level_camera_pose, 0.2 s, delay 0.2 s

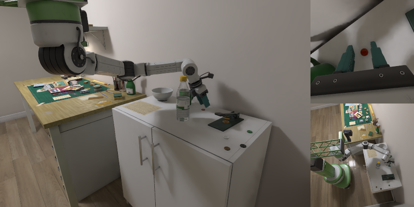R 261 331 898, 43 89 14, 31 0 -95, 39. Camera 370, -1 34 94, 100 4 0
R565583475543589514531500405039

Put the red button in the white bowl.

R565584475543589514532500405039
